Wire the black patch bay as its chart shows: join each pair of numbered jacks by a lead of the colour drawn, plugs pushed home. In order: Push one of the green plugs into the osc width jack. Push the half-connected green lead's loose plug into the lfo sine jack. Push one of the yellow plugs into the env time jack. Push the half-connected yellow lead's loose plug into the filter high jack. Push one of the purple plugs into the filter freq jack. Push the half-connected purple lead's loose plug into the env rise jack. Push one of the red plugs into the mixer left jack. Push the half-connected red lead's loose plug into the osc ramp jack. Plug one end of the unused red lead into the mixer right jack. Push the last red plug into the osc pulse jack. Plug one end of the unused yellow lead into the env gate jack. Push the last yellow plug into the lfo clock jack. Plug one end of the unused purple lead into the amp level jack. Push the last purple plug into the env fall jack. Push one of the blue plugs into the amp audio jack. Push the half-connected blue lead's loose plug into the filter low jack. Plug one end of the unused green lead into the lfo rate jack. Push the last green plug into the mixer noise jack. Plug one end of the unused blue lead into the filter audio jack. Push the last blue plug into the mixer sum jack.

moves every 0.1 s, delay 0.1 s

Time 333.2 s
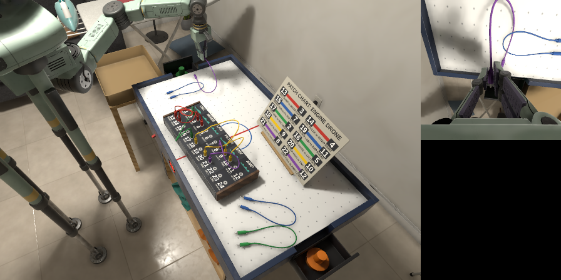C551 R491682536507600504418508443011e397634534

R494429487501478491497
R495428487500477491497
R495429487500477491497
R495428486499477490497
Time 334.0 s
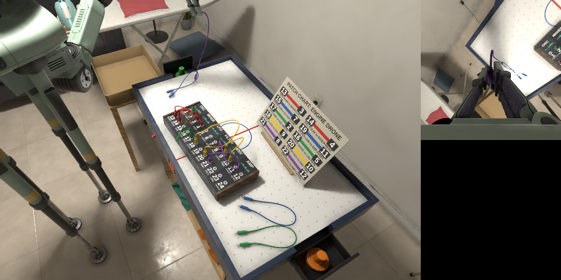C551 R486621525528595516474523406010e390606524

R496444490498483491497e507482484
R497459492498488493497e511493491
R499476496498492495497e510499496
R500489499499496498497e506501498
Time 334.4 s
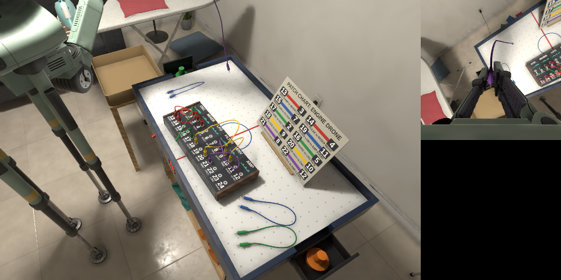C551 R484599520535592520498522402010e393599518

R500497500500499500497
R500500500501500500497
hold
hold
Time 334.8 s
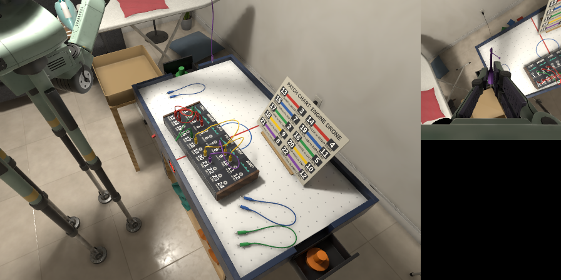C551 R484595520537591521504521402010e395599518

hold
hold
hold
hold
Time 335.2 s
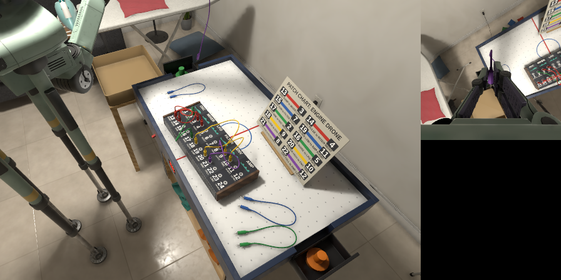C551 R484595520537591521504521402010e395599518

B499499500
B497496500
B495493500
B494490500
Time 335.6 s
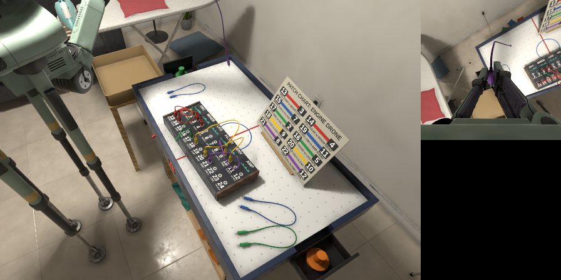C551 R484595519537591521504521402010e395599517

B492487500
B490484500
B487480500
B485478500
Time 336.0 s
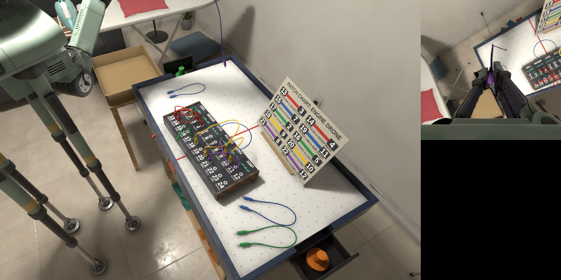C551 R486595514537591521504521402010e397599511

B484475500
B483473500
B481470500
B479468499
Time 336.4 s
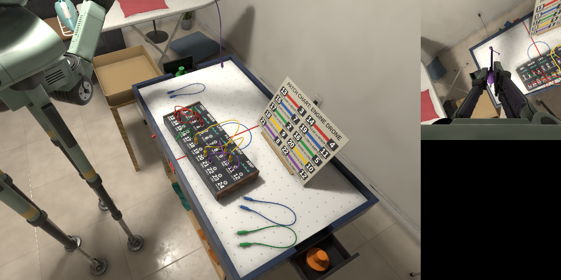C551 R490595502537591521504521402010e400599500

B478466499
B477464500
B475462500
B474459500
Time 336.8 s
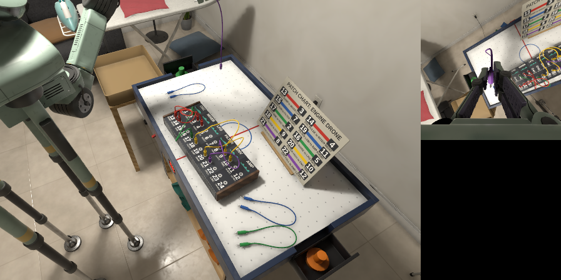C551 R494595488537591521504521402010e405599484

B473458500
R500500500500500500497 B473457500
B471456499
B470454499
